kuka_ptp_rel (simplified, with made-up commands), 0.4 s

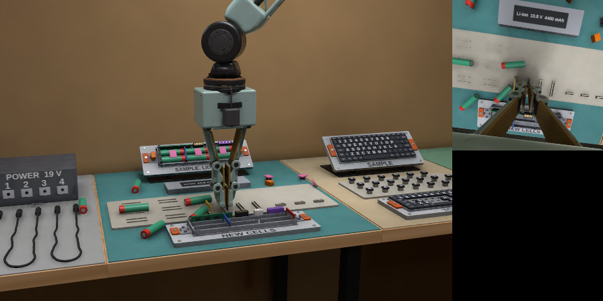R joints 25 41 97 0 42 64, 762 -347 41, 0 0 -100, -100 -1 0, 4. Torso joints 15. Base. Camera 1064 738 421, -26 -93 -24, -96 27 0

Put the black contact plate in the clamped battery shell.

PTP_REL {A1 0.00, A2 -0.40, A3 -0.09, A4 0.00, A5 0.47, A6 0.00}
GRIP(0.0)
